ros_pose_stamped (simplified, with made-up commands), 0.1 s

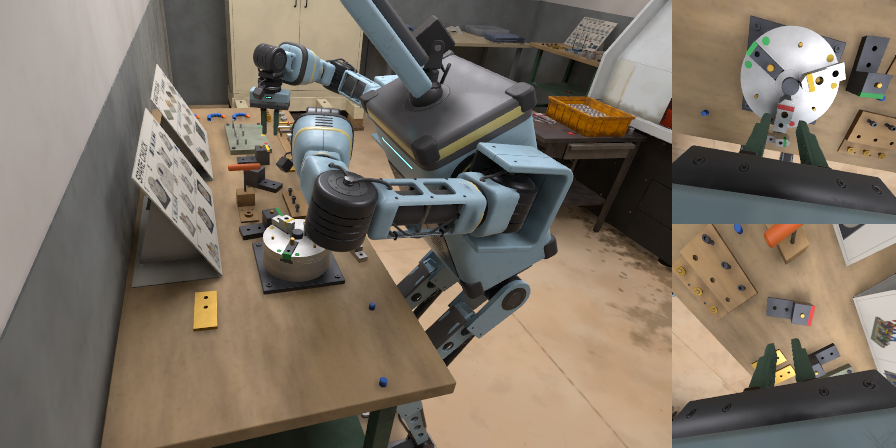R 384 -432 182, 0 -1 -100, 95 -31 0, 22. L 347 -1 145, 1 0 -100, 1 -100 0, 36. Base. Camera 587 839 661, -28 -80 -53, -96 28 8
right_pose: {position: {x: 0.3842, y: -0.4315, z: 0.1820}, orientation: {x: 0.809, y: 0.588, z: 0.000, w: 0.003}}
right_gripper: {position: 0.0219}
left_pose: {position: {x: 0.3466, y: -0.0009, z: 0.1450}, orientation: {x: -1.000, y: -0.003, z: -0.003, w: 0.000}}
left_gripper: {position: 0.0359}
base: {forward: 0.0000, left: 0.0000, turn_left: 0.000}

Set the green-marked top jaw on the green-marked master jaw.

right_pose: {position: {x: 0.3846, y: -0.4313, z: 0.1819}, orientation: {x: 0.809, y: 0.588, z: -0.001, w: 0.003}}
left_pose: {position: {x: 0.3464, y: -0.0005, z: 0.1490}, orientation: {x: -1.000, y: -0.003, z: -0.003, w: 0.001}}
